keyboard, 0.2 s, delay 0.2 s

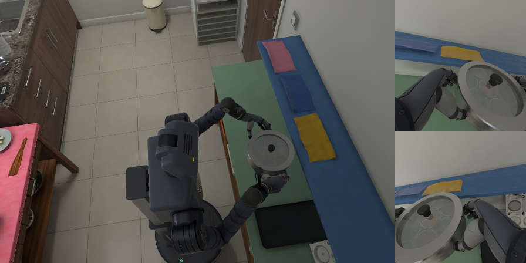R 267 1140 449, 4 66 75, 100 0 -5, 82, tips 2 3 123, 15 103 123, 2 97 125, -13 88 121, -28 91 109. L 237 1137 625, 27 66 -70, -93 -1 -37, 80, tips 4 -4 123, 15 -102 123, 2 -96 125, -13 -92 122, -27 -93 108. Base. Camera 2378, -5 86 50, 100 6 0

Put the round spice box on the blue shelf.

R> r13 s2 x15 L> r14 s1 x15 thumb 0 -1 0
